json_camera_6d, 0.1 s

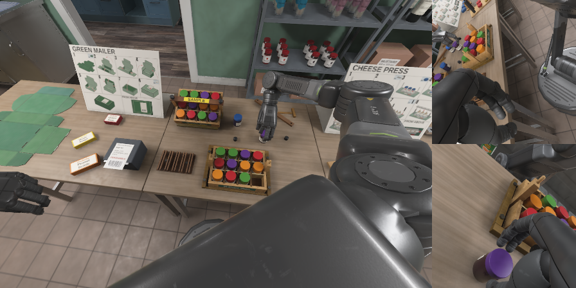R 227 -49 736, -1 58 81, -15 80 -58, 47, tips 15 16 125, 24 77 126, 6 78 126, -10 40 66, -21 39 60. L -440 156 391, 0 56 83, -99 11 -7, 10, tips 15 -34 125, 24 -60 125, 6 -59 125, -10 -40 66, -21 -39 59. Base. Head -27 56. Camera 1459, 0 -56 -83
{"right": {"position": [0.227, -0.049, 0.736], "rotation": [0.989, 0.126, -0.079, -0.148, 0.805, -0.575], "gripper": 0.047, "thumb": [0.015, 0.016, 0.125], "index": [0.024, 0.077, 0.126], "middle": [0.006, 0.078, 0.126], "ring": [-0.010, 0.040, 0.066], "little": [-0.021, 0.039, 0.060]}, "left": {"position": [-0.440, 0.156, 0.391], "rotation": [0.131, 0.824, -0.551, -0.991, 0.109, -0.073], "gripper": 0.010, "thumb": [0.015, -0.034, 0.125], "index": [0.024, -0.060, 0.125], "middle": [0.006, -0.059, 0.125], "ring": [-0.010, -0.040, 0.066], "little": [-0.021, -0.039, 0.059]}, "base": [0.000, 0.000, 0.000], "head": [-0.472, 0.977]}

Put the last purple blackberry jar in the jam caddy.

{"right": {"position": [0.226, -0.049, 0.736], "rotation": [0.989, 0.126, -0.079, -0.148, 0.805, -0.575], "gripper": 0.035, "thumb": [0.015, 0.022, 0.125], "index": [0.023, 0.071, 0.126], "middle": [0.006, 0.073, 0.126], "ring": [-0.010, 0.040, 0.066], "little": [-0.021, 0.039, 0.059]}, "left": {"position": [-0.440, 0.156, 0.391], "rotation": [0.131, 0.825, -0.550, -0.991, 0.109, -0.073], "gripper": 0.010, "thumb": [0.015, -0.035, 0.125], "index": [0.024, -0.060, 0.125], "middle": [0.006, -0.059, 0.125], "ring": [-0.010, -0.040, 0.066], "little": [-0.021, -0.039, 0.059]}, "base": [0.000, 0.000, 0.000], "head": [-0.471, 0.976]}
